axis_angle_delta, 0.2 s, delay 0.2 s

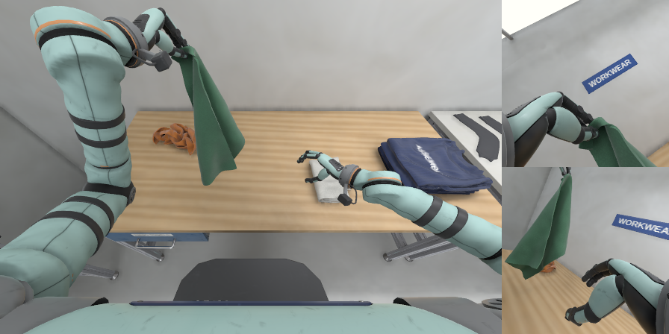R 405 -168 1065, 24 56 -79, 84 30 46, 50, tips 13 8 105, 18 71 105, 4 70 105. L 506 144 1368, 61 -33 -72, -76 -2 -64, 1, tips 14 -28 106, 20 -42 105, 2 -41 106. Base. Head 0 53. Camera 72 -1 1529, 60 0 -80, 0 -100 0

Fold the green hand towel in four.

right position: 1.4 2.9 -1.4; rotation: 0.82 0.49 -0.29 15.7; gripper: 5.0; thumb: 0.0 -0.1 0.0; index: 0.0 0.1 0.0; middle: 0.0 0.0 0.1
left position: 0.0 0.0 0.0; rotation: -0.94 -0.30 -0.14 0.1; gripper: 0.0; thumb: 0.0 -2.0 -0.7; index: -0.4 1.2 -0.5; middle: 0.2 0.7 -0.4
